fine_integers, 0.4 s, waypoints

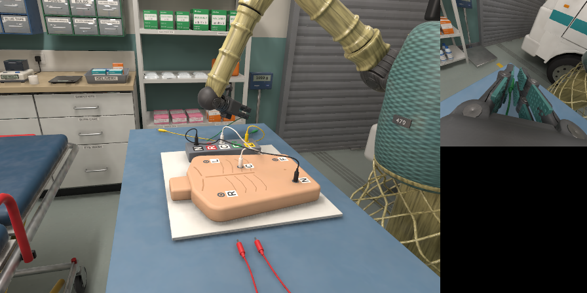R 510 -474 87, -82 -40 -41, -44 90 0, 11. Base. Camera 1009 590 435, -32 -86 -40, -94 33 3
51017,-47389,8670,4535,-19498,2943,1057,0,0,0

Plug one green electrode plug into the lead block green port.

55209,-45210,15769,8427,-22760,3226,48,2,1,-1
